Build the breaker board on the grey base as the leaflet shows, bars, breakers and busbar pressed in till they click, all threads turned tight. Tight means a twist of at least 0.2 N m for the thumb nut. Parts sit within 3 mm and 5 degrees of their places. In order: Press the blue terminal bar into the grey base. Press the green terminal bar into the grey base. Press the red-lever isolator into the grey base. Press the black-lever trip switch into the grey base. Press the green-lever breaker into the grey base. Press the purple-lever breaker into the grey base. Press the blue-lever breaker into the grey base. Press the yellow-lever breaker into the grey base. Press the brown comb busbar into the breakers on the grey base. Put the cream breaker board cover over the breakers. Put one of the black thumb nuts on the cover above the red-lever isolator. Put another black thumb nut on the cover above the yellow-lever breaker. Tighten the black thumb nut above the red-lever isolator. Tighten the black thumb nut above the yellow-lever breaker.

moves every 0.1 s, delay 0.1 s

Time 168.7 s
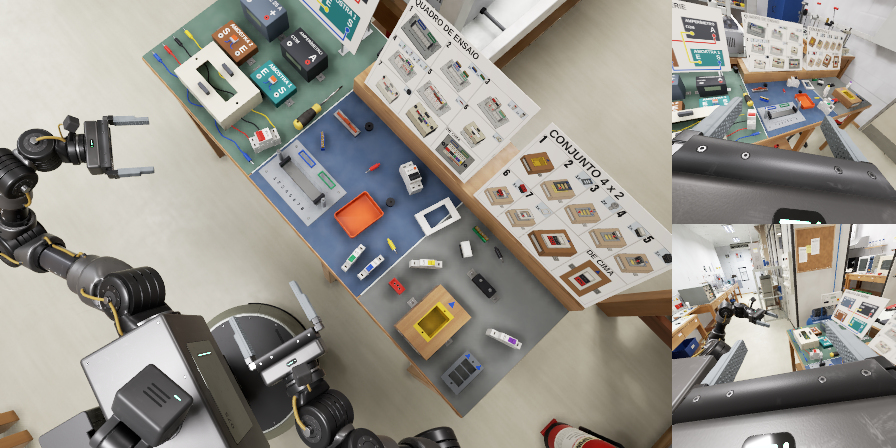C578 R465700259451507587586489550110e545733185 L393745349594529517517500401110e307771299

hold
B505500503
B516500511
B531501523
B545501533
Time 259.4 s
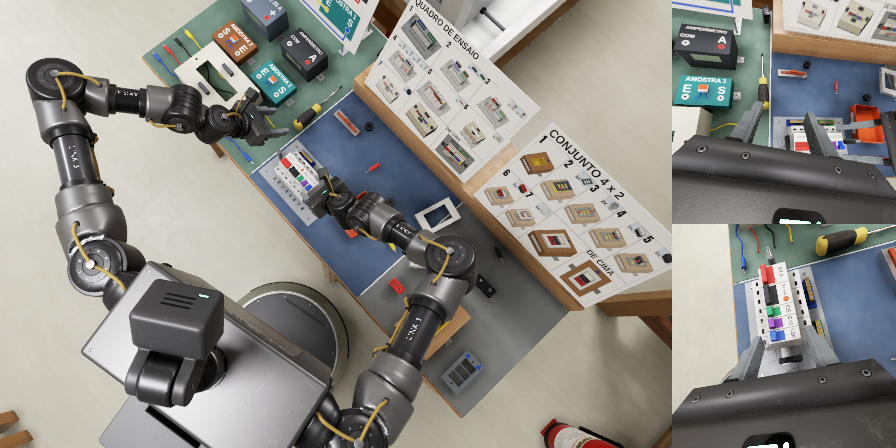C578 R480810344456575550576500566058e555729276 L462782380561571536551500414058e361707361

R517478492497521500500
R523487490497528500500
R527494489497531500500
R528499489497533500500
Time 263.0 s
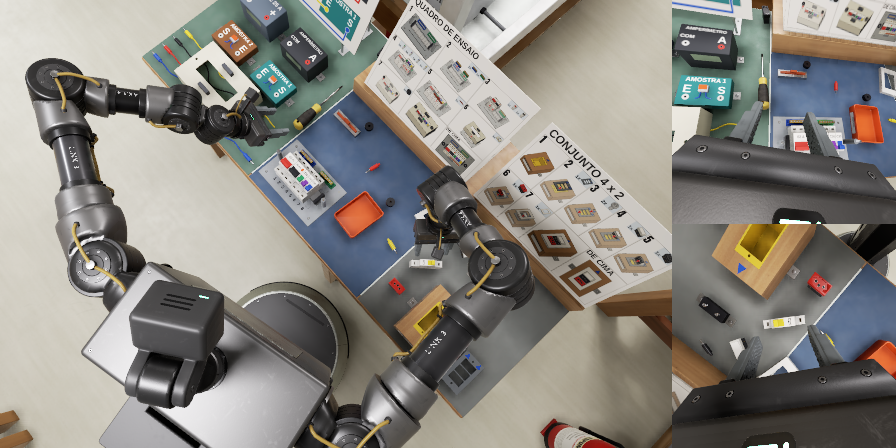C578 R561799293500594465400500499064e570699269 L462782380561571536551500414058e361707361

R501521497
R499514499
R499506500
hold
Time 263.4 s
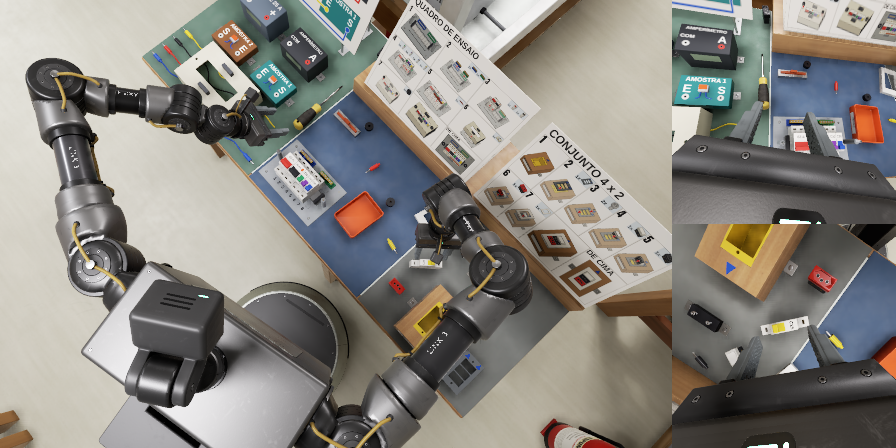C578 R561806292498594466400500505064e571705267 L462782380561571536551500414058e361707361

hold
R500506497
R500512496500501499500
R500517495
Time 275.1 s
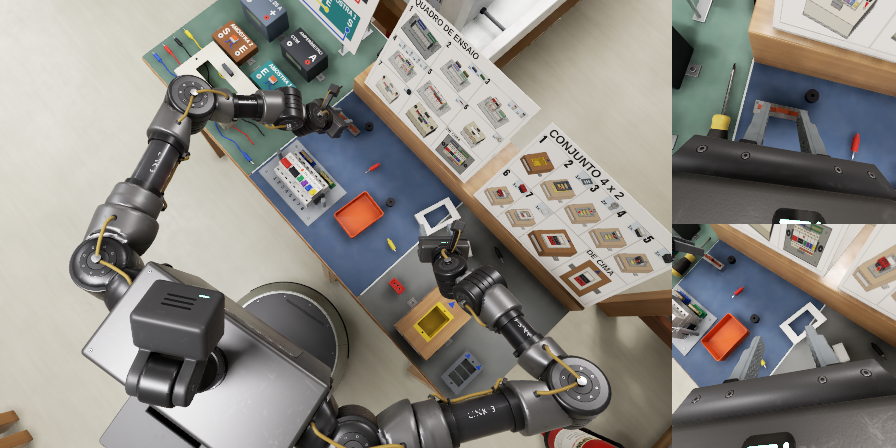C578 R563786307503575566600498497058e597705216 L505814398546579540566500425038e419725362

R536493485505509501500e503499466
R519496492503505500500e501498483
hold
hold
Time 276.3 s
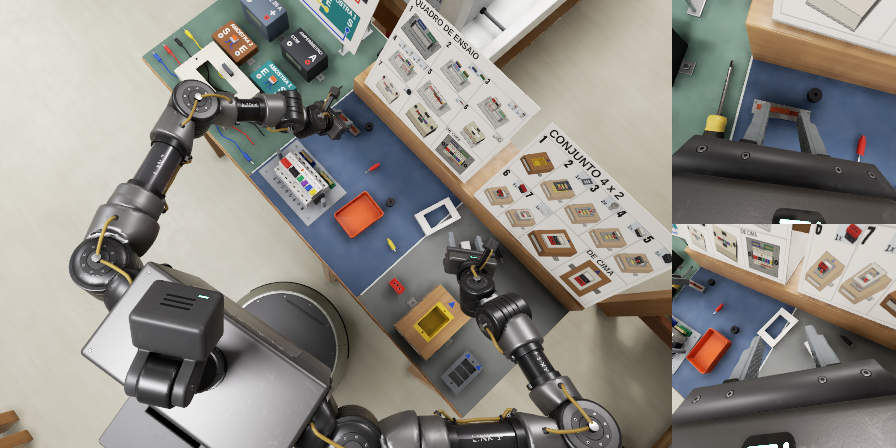C578 R578782301511571570599500484058e598705202 L505816398546579541566500425038e420727362

L506518502
L505517503
L503512503
hold
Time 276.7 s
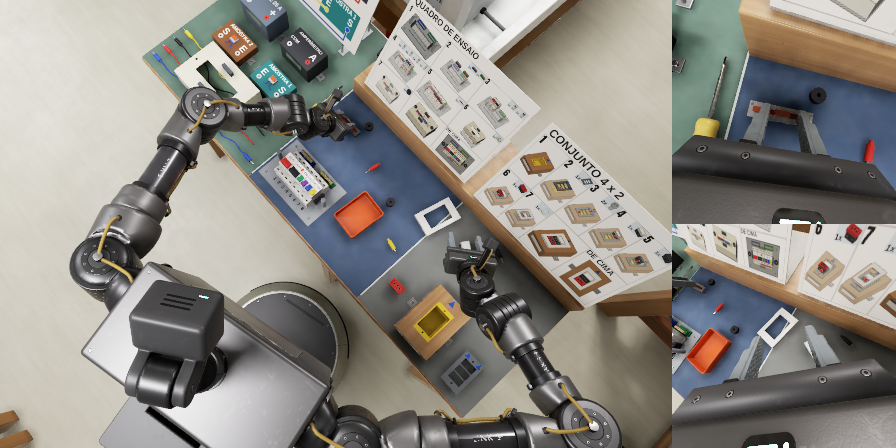C578 R578783301511571570599500484058e598705202 L508823399546579541566500425038e425733359

L499500500500500500500
L499500500500500500472
hold
hold
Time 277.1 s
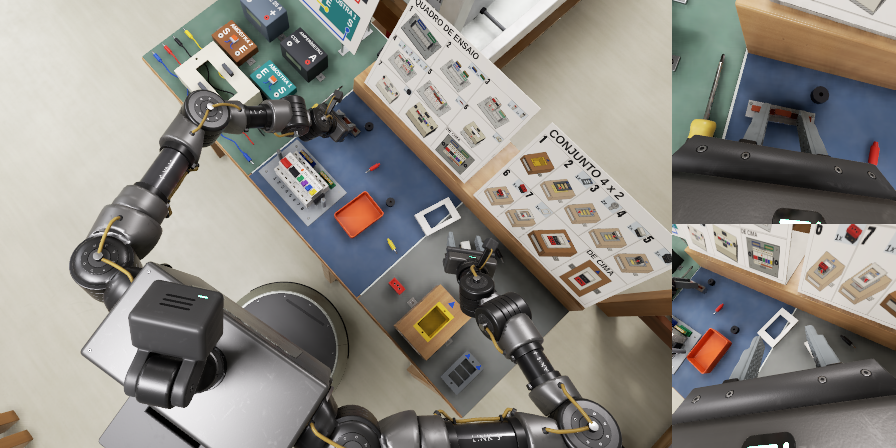C578 R578782301511571570599500484058e598705202 L508823399546579540566500425038e425733359

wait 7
L500500501
hold
hold
L500486501
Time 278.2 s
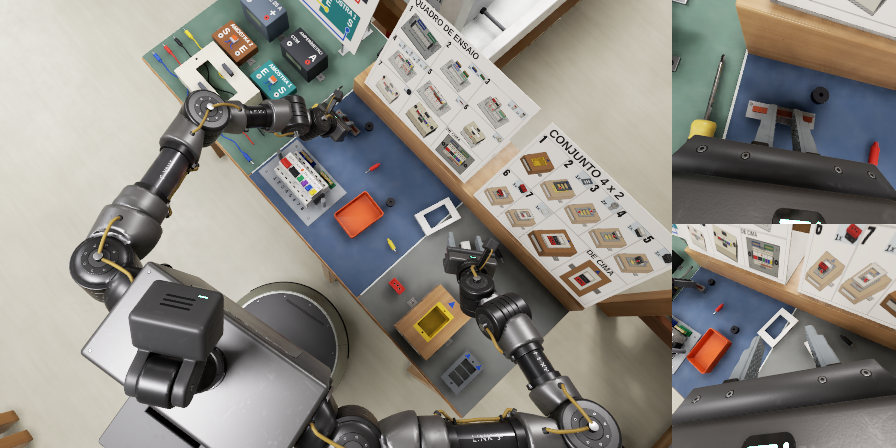C578 R578782301511571570599500484058e598705202 L508823399546579540566500425021e425733359

L500470500e493476509
L498454497
L494450490
L486455479
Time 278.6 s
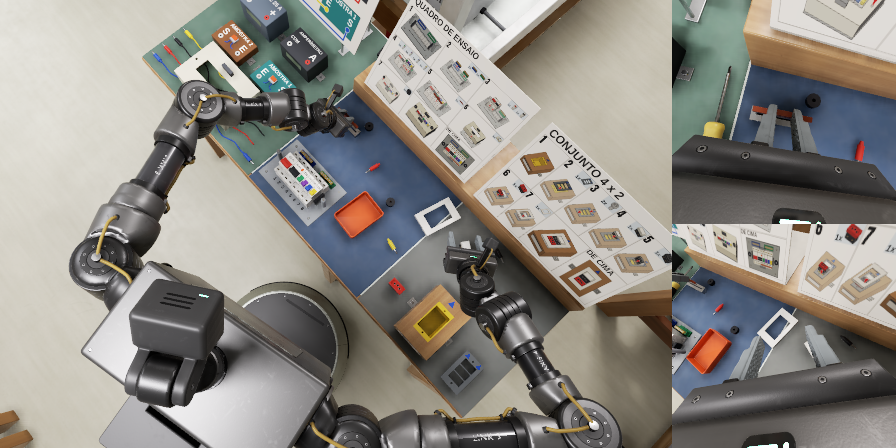C578 R578783301511571570599500484058e598705202 L507811399547579541566500425021e420722363

L479468467
L472483458
L468492452e474492505
L466498449e478495503
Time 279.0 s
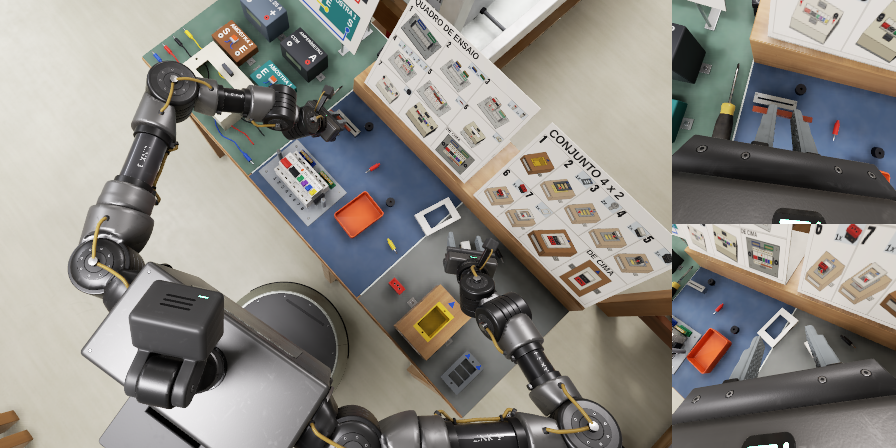C578 R578782301511571570599500484058e598705202 L498799385546579541566500425021e409715367

L466500447
L467500448
L466501447499500501500
L466500448e499503500
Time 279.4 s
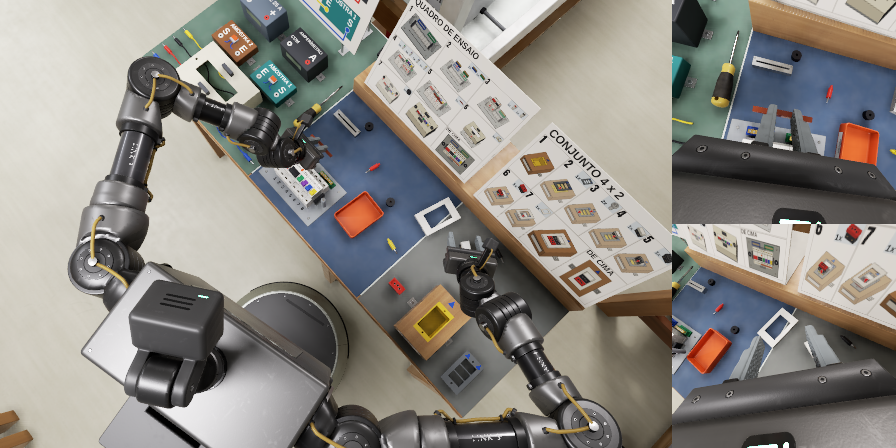C578 R578782301511571570599500484058e598705202 L487799368547579541566500425021e403715367

L467501449e510501499
L470503453e520502498
L475506459e530503496
L484510474
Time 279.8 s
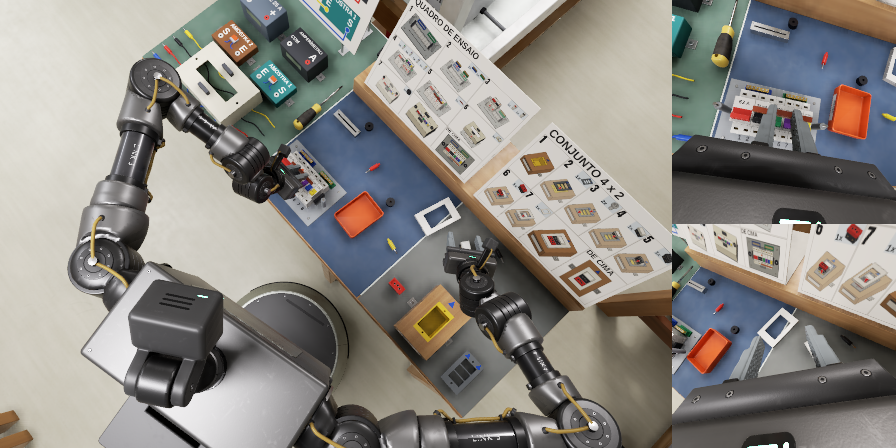C578 R578782301511571570599500484058e598705202 L473799348546579540566500425021e405716367

L493513488
L498516496
L500516499
L500515501
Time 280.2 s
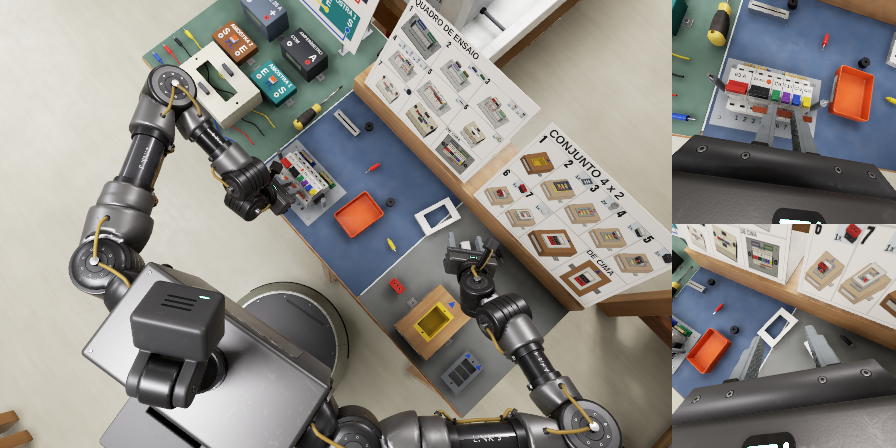C578 R578783301511571570599500484058e598705202 L470803341546579540566500425021e409720366

L501512501
L501507500
hold
L500501500
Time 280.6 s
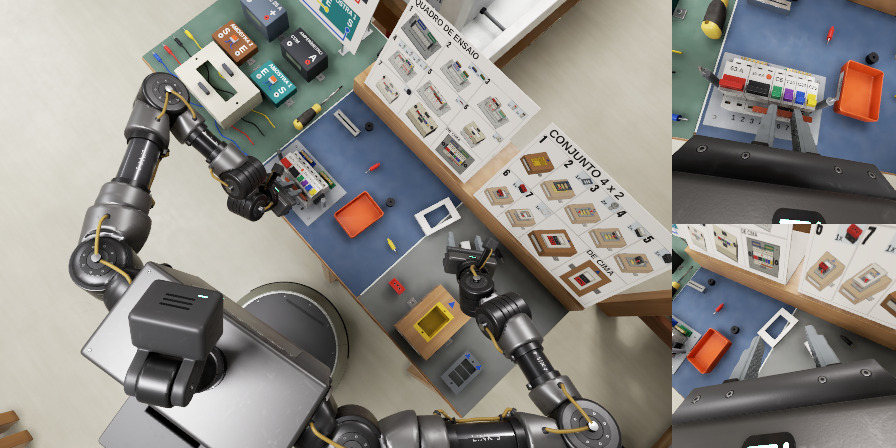C578 R578782301511571570599500484058e598705202 L470809342546579540566500425021e404726365

hold
hold
hold
L502502499
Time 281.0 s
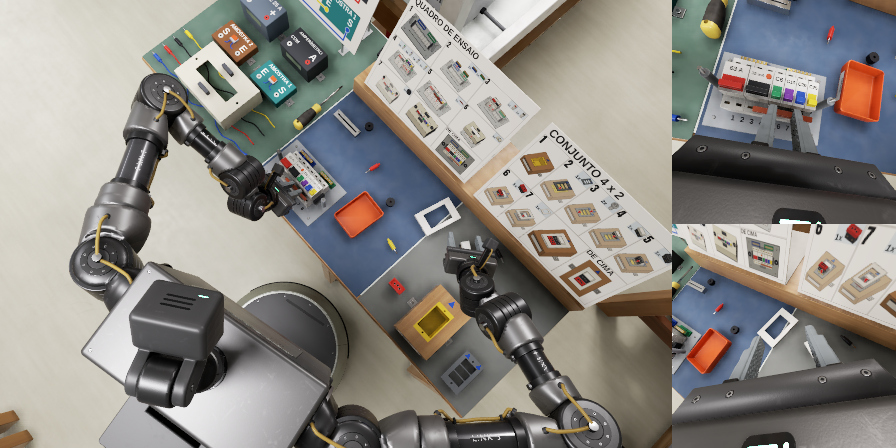C578 R578782301511571570599500484058e598705202 L470809342546579540566500425021e403727365

L505504500500500499500
L504505500
L501504500
L500504500
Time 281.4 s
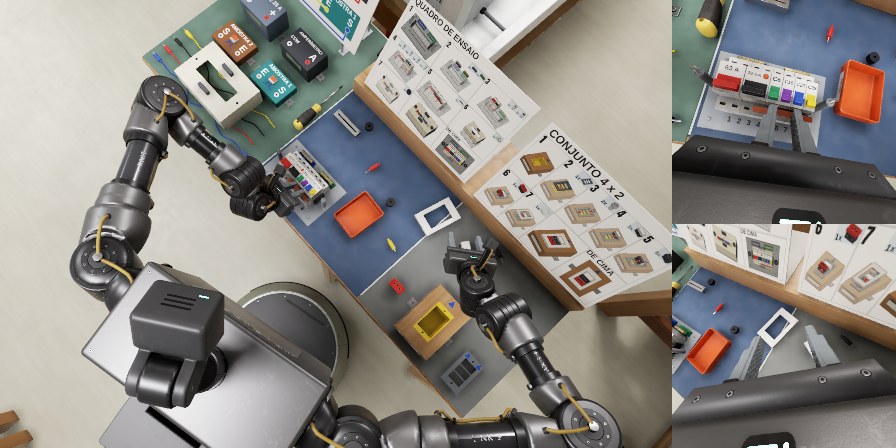C578 R578783301511571570599500484058e598705202 L471810342546579540566500425021e402728365

L500506500
L500507500
L500506500
L500506500
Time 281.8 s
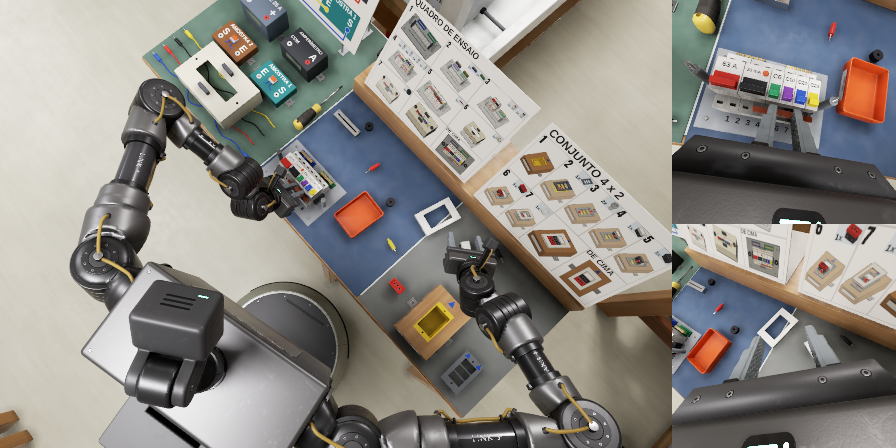C578 R578782301511571570599500484058e598705202 L471813342546579540566500425021e400731364

L500507499
L500507499
L499509499
hold
